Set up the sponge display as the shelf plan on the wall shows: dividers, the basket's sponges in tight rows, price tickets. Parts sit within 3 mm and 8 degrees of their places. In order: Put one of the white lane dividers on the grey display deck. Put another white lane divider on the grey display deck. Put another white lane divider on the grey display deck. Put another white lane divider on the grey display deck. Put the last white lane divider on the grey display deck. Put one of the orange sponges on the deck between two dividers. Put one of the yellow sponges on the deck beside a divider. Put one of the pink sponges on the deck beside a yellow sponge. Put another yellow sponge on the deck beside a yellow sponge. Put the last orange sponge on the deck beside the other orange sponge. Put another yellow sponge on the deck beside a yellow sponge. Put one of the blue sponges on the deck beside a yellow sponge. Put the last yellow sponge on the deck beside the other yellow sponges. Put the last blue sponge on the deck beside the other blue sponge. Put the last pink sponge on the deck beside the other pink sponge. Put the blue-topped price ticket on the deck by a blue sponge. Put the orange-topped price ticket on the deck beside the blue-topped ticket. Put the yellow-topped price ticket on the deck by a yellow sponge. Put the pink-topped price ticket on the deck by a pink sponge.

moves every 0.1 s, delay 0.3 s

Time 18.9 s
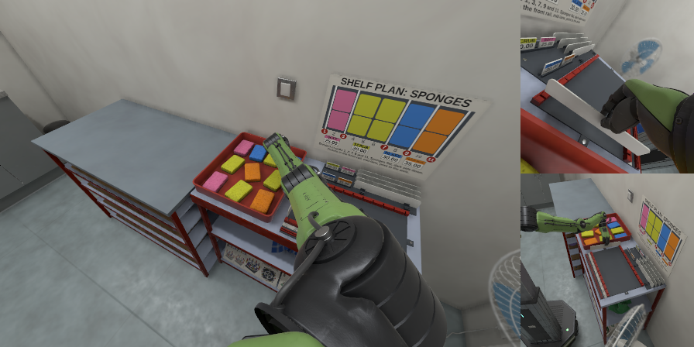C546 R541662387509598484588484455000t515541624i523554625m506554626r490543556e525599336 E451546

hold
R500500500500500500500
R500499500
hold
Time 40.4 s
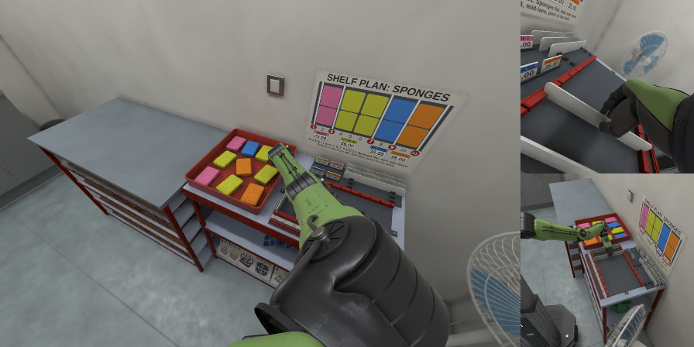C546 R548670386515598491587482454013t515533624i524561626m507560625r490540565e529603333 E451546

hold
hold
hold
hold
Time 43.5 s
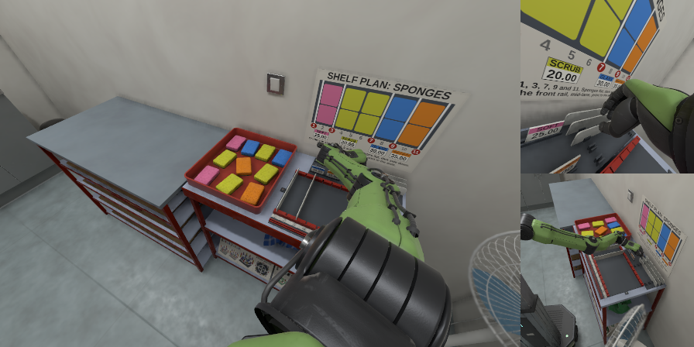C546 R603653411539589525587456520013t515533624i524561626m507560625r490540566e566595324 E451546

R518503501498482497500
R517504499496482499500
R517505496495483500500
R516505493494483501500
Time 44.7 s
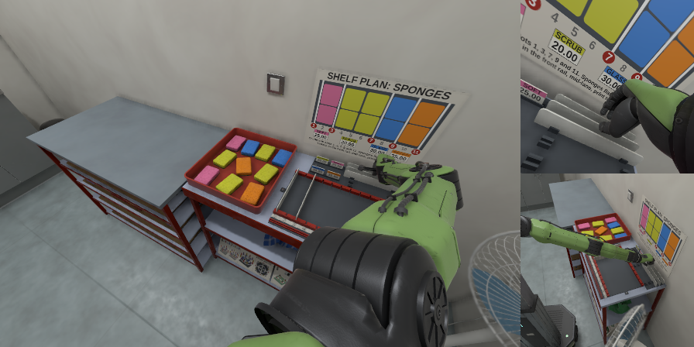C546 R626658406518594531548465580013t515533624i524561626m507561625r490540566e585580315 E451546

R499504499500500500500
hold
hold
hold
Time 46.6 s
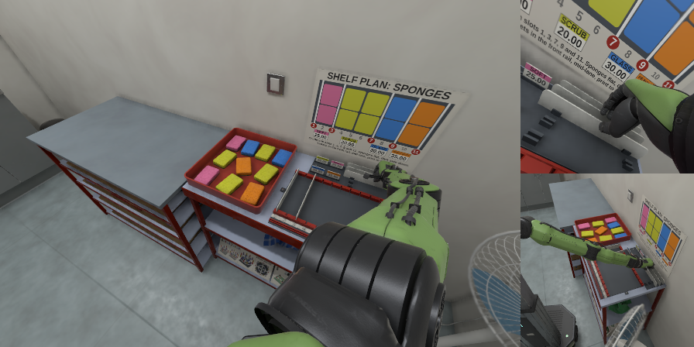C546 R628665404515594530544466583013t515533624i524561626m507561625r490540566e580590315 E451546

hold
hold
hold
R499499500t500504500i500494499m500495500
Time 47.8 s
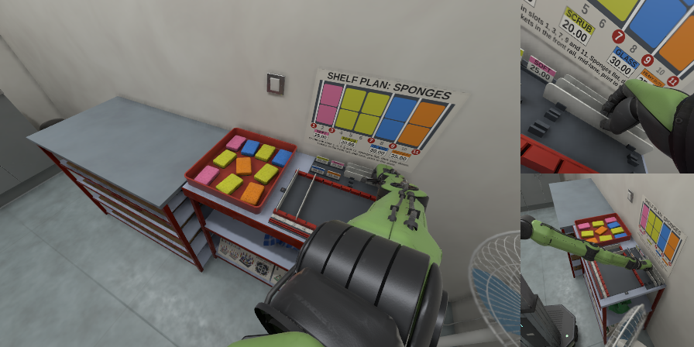C546 R627669403515594530543466583001t515538624i524555626m507554626r490540566e576594315 E451546

R500486500t501512495i499491497m499489496
R500482498498500501500t501514495i499494498m499492497r500500497
R498481497497500501500r500500497
R497481496496500502500
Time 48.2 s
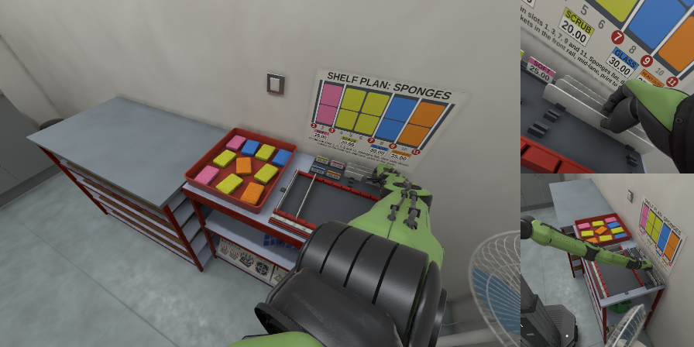C546 R627667403515594530544467584000t515539624i524554625m506554625r490540565e579592314 E451546

R497482496495501502500r500500497
R497484496494501502500
R497488497494500503500r500501497
R498491498494499504500
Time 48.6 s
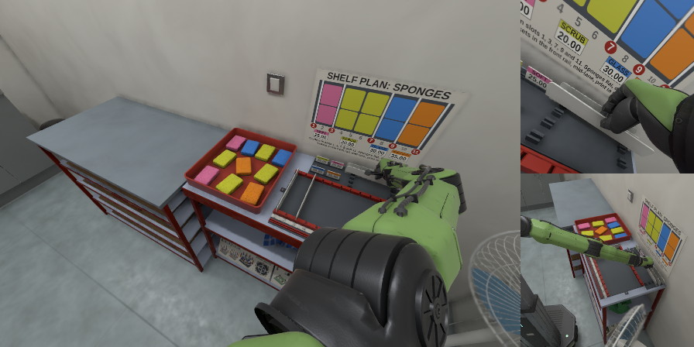C546 R627660402513596526544471585000t515539624i524553625m506552625r490540561e586579314 E451546

R499494498495499504500
R499496499496499503500m500494497r500501498
R500498499
hold
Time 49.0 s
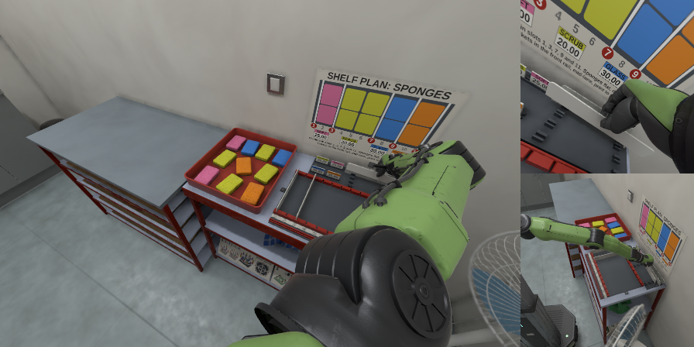C546 R626655400509598518545480587000t515539624i524553625m506552625r490541558e586567319 E451546

Rr500501499
R500499500
hold
hold
B496500500
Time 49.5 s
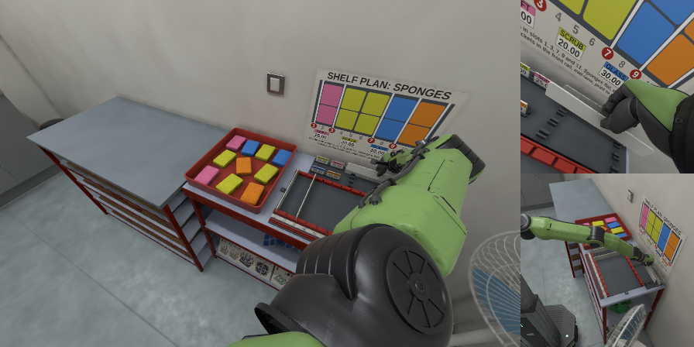C546 R626654400506599515545484588000t515539624i524553625m507552625r490543555e585566320 E451546

B485500499
B469500496
B455500493
B446501492
B444501492
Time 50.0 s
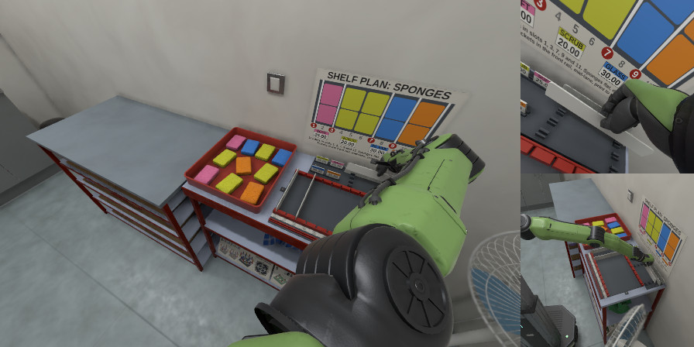C546 R626654400507599515545484588000t515539624i524553625m507552625r490543555e586566319 E451546

B449501495
B460500497
B474500499
hold
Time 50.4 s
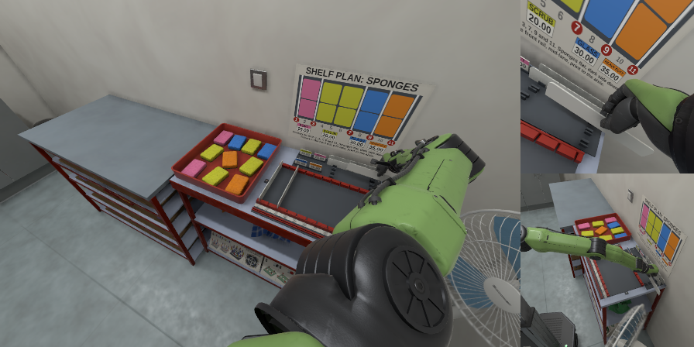C546 R626654400506599515545484588000t515539624i524553625m507552625r490543555e584566321 E451546

hold
hold
hold
hold
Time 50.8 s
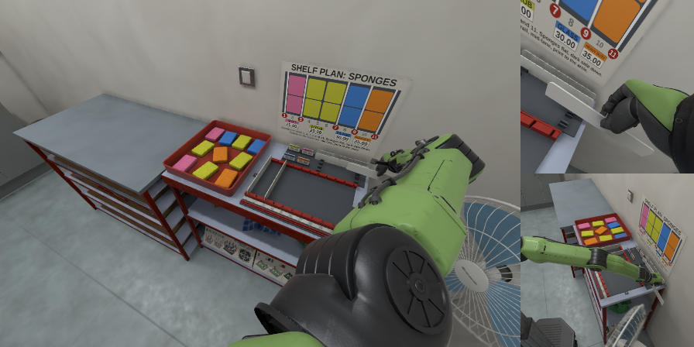C546 R625654400506599515545484588000t515539624i524553625m507552625r490543555e584566321 E451546

hold
Rt501515495i498494498m499495498
hold
hold
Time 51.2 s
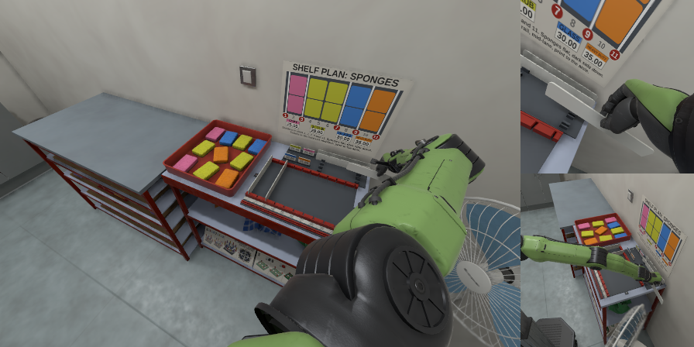C546 R626654400506599515545484588000t515539624i524553625m507552625r490543555e585566320 E451546

hold
R500498503503501499500
R500497507506502497500
R500495512510505495500
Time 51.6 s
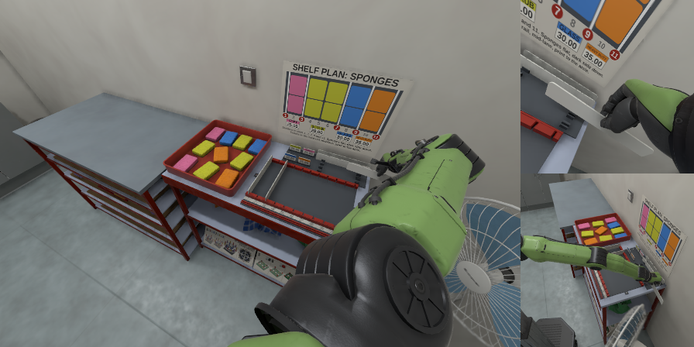C546 R626654400506599515545484588000t515540624i523553625m506553626r490543555e585566320 E451546

R501494515513507494500
R501494514514509493500
R502495511513511493500
R501497507512513493500
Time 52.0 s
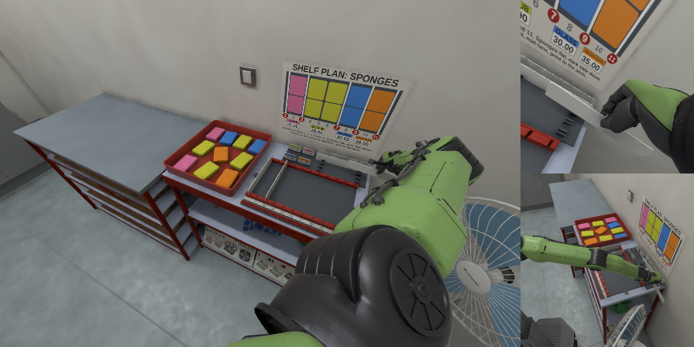C546 R626652403511597522547475584000t515540624i523553625m506553626r490543555e585567320 E451546

R500499504510515494500
R498501501508516495500
R496502499506517495500t500514494
R492503496504518496500
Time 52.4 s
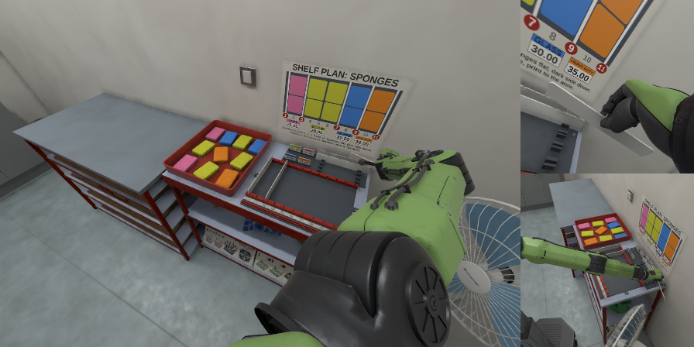C546 R627650408523591536555458572000t515540624i523553625m506553626r490543555e585574318 E451546

R489503494502518497500
R486502493501518498500
R483500493500519499500
R480498493498519500500
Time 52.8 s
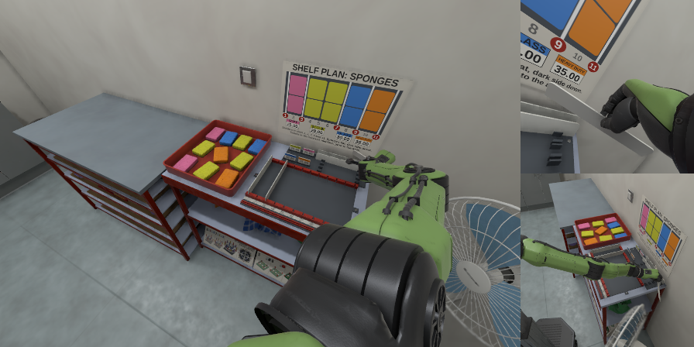C546 R626651408541584537568446550000t515540624i523553625m506553626r490543555e581584317 E451546

R478496493497519501500
R476495492498518503500
R475495491498518504500
R472496491498518506500
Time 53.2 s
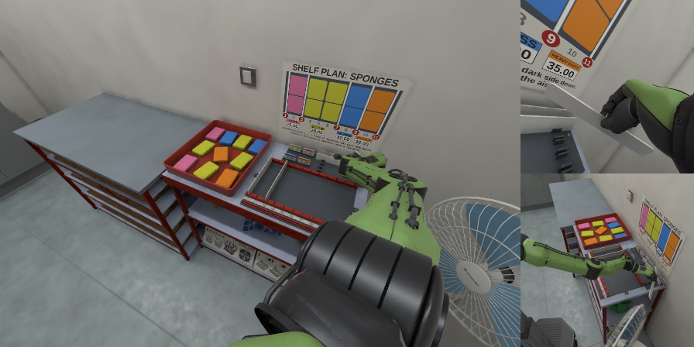C546 R621652406549583526576444532000t515540624i523553625m506553626r490543555e574591320 E451546

R470497491498518507500
R466500490498517508500
R464501490498516509500
R460502490499516510500
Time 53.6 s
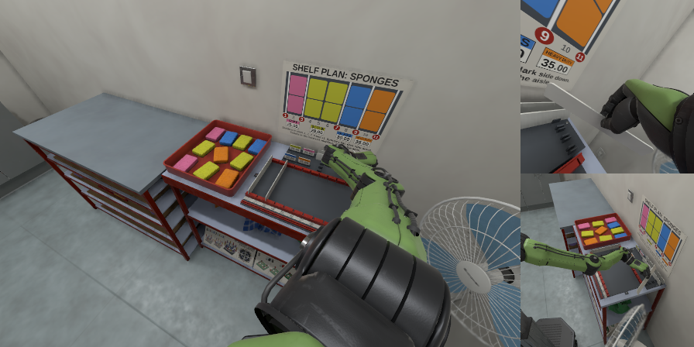C546 R609650401549587508586450510000t515540624i523553625m506553626r490543555e565594325 E451546

R457502491499516510500
R453503492499515510500
R451503493499514510500
R449502493498514510500
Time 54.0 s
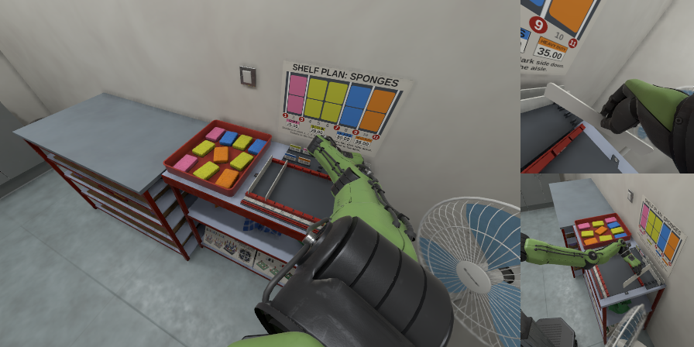C546 R596651397540592497591460492000t515540624i523553625m506553626r490543555e555596330 E451546

R449500494498512509500
R453501495500510506500
R461504495502507503500i499493497
R474513495504503500500
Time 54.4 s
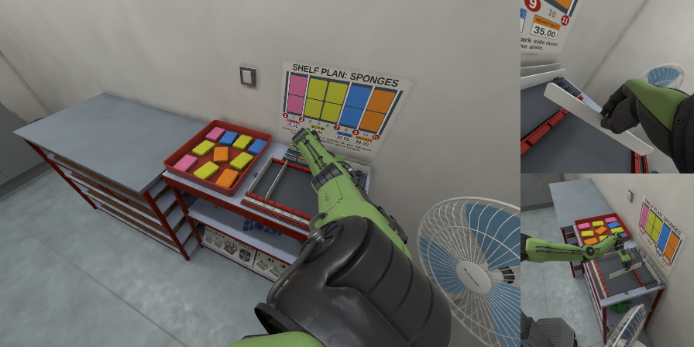C546 R572652394522597488592475470000t515540624i523553625m506553626r490543555e543596335 E451546

R487520495505500498500
R496519497504500499500
R499512499
R500506500
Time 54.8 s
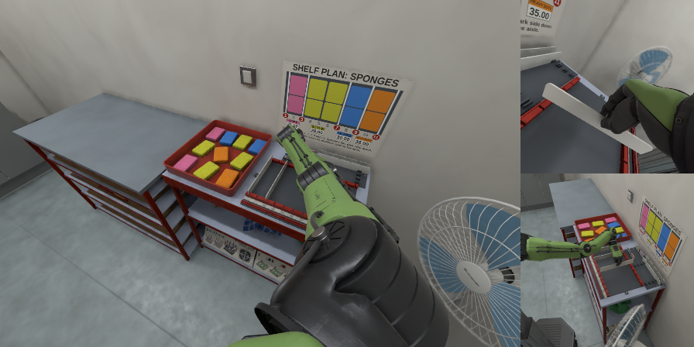C546 R557653392515598487590481461000t514540624i524553625m506553626r490543555e536598335 E451546

R500503500
R500501500
hold
hold
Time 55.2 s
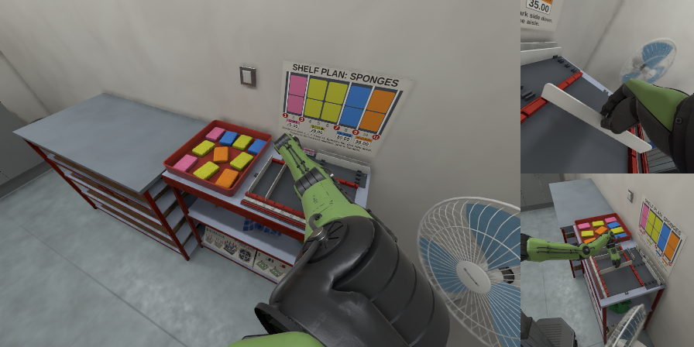C546 R555660391517598492590481460000t514540624i524552625m506553626r490543555e534600334 E451546

R500500500
hold
R501501500
hold
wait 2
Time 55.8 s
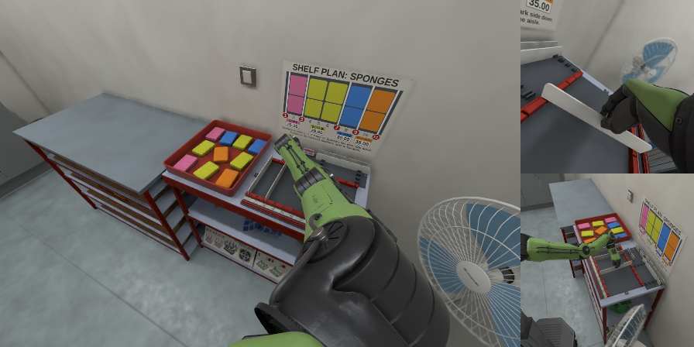C546 R555661391516598492590482460000t514540624i524552625m506553626r490543555e534600334 E451546

R501502500501501500500
R502504500501503501500
R502505500500504502500
R502505501500504502500
R501504500
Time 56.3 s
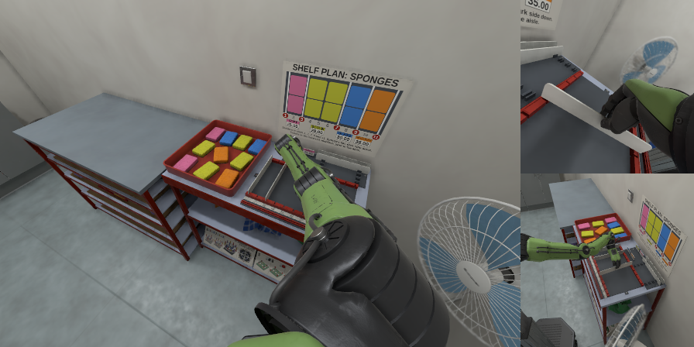C546 R556662391516598492589482459000t514540624i524552625m506553626r490543555e534600334 E451546

R500503500501501501500
R500504500
R500504500
R500504500
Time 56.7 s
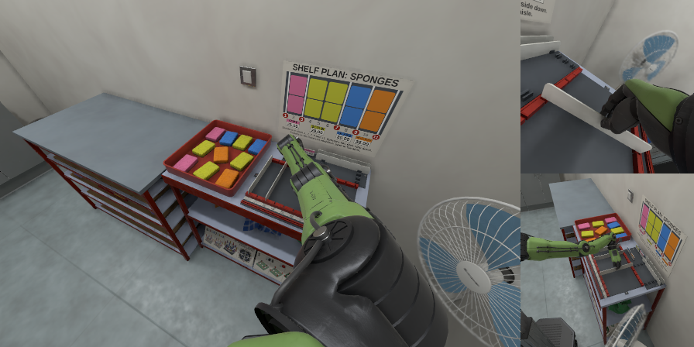C546 R556664391513599492588484455000t514540624i524552625m506553626r490543555e532598336 E451546

R500503500
R500502500500500500500
hold
R500500500500500500500
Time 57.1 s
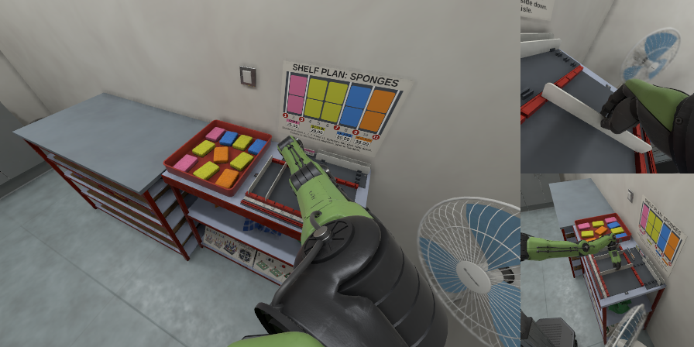C546 R556665391513599493588485455000t514540624i524552625m506553626r490543555e531598336 E451546

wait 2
R500501500
R500503500
R500505499500500501500e498499501
R500505499501500501500t501511496i498495498m500495498
Rt500504499i499498499m500498499
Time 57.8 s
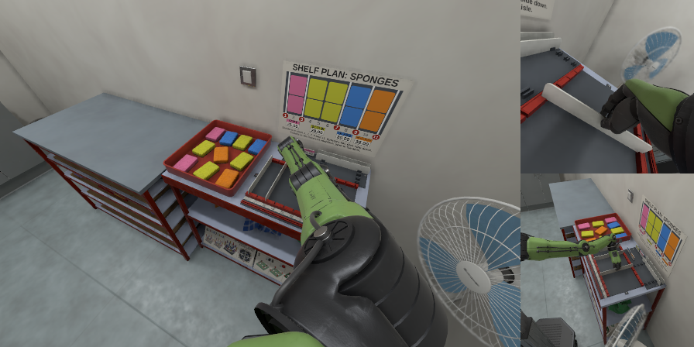C546 R556666391512599493588486455000t514540624i524552625m506553626r490543555e531598336 E451546

R500501499t500499500i500501500m500501500
Rt500498500i501502500m500502500
Rt500497500i501503500m500503500
Rt500496500i500504500m500504500
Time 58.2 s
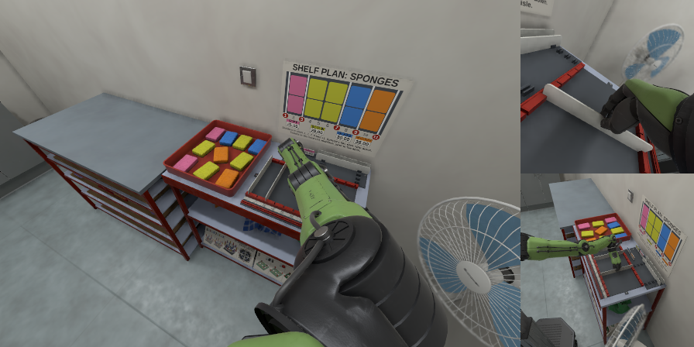C546 R556668391511599494588487454000t515539624i523553625m506553626r490543555e530598336 E451546

Rt500495500i500505500m500507499r500498505
Rt500497500i500504500m500505499r500497506
Rr500497507
Ri500502500r500500506
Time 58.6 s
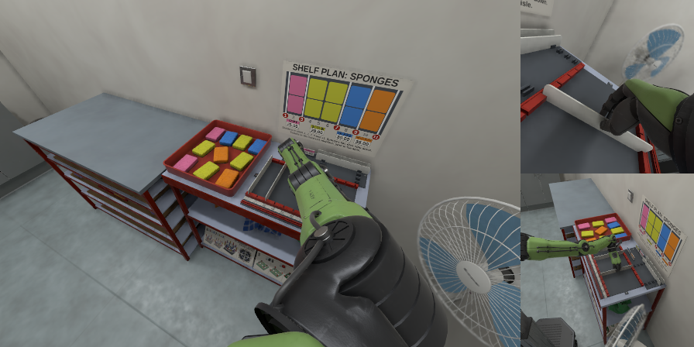C546 R556668391511599494588487454004t514536624i524555625m506556626r490543555e530598336 E451546

R500499500
R500494500499500500500
R501487501498500499500r500500501
R505480503499498497500
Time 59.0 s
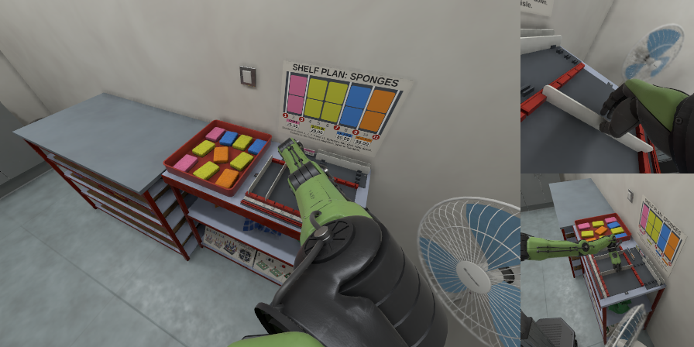C546 R556668391511599494588487454013t514533624i524560625m506561625r490539563e530598336 E451546

R512476505500496495500
R524478511503492494500
R534482516505488493500
R539486517506486492500
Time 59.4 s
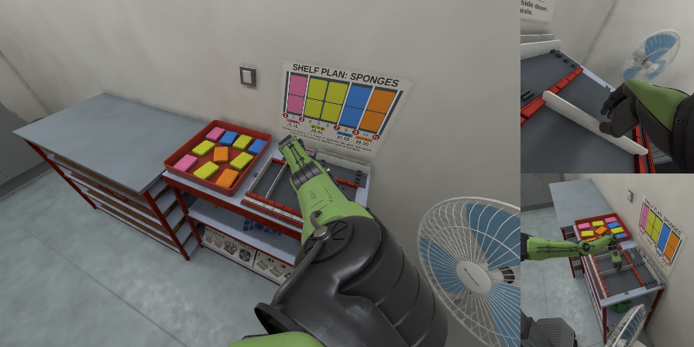C546 R557663392513599492588485455014t514532624i524561625m506561625r490540566e532598336 E451546

R539488518507485491500
R536490517507484491500
R534491515506484491500
R532492514505484491500
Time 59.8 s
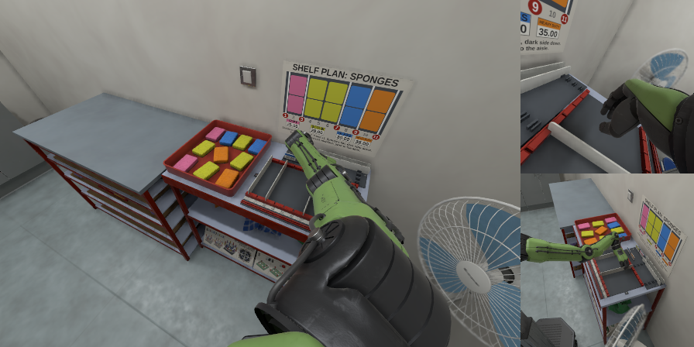C546 R570655398524597501592478468014t514532624i524561625m506561625r490540566e544598333 E451546

R532492513505484490500
R531492512505484490500
R530490512505484490500
R528489511504484491500
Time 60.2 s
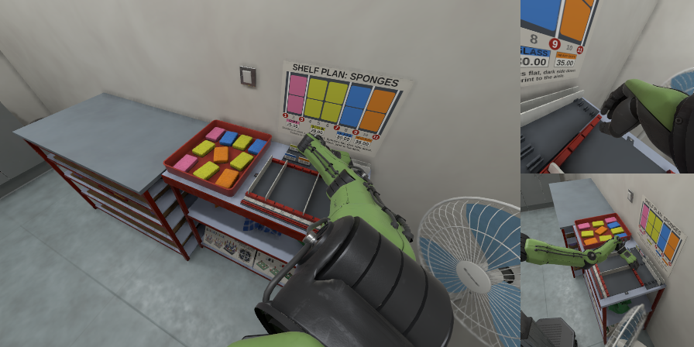C546 R586651405534593516594468488014t514532624i524561625m506561625r490540566e556597329 E451546

R526489510503484491500
R520491508502488493500
R512493506502492496500
R505496503501496498500
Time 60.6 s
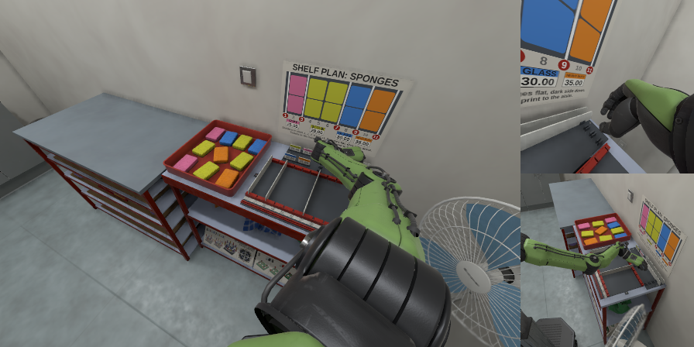C546 R599647411541586530589455507014t514532624i524561625m506561625r490540566e567593324 E451546

hold
hold
hold
B506500496
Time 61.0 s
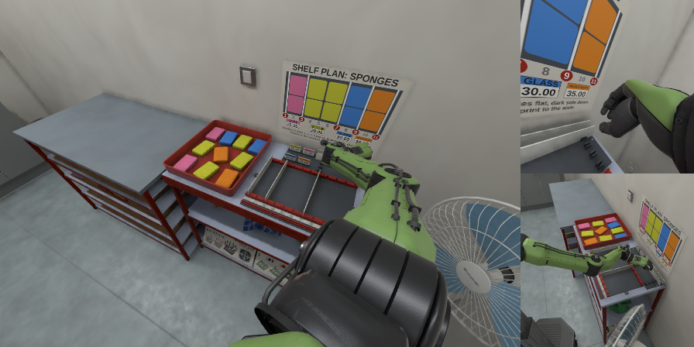C546 R605644413543582538584448517014t514532624i524561625m506561625r490540566e572589323 E451546

B516500489
B528500480
B538499473
R499501501 B548499466
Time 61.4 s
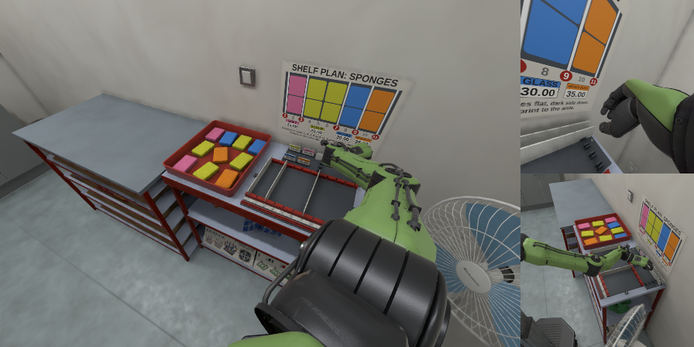C546 R604644414543582538584448517014t514532624i524561625m506561625r490540566e572589323 E451546

B556498461
R501500500 B562498456
B566497453
B568497452
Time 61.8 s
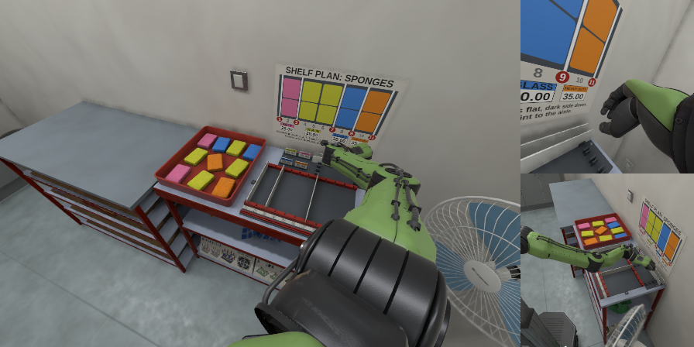C546 R605644413543582538584448517014t514532624i524561625m506561625r490540566e573589322 E451546

B568497452
B567497454
B563497457
B556498461
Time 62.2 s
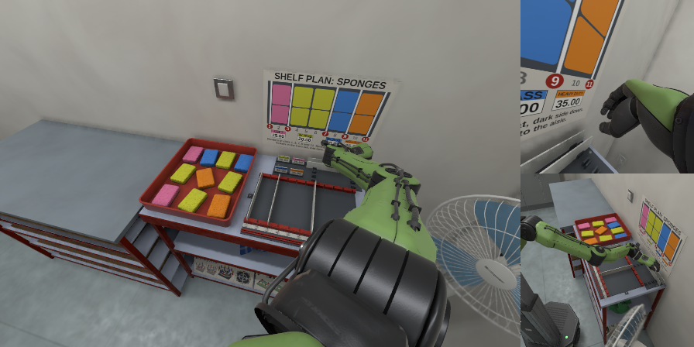C546 R605644413543582538584448517014t514532624i524561625m506561625r490540566e574589321 E451546

B548498467
B539499473
R501499498 B529499480
B517499489
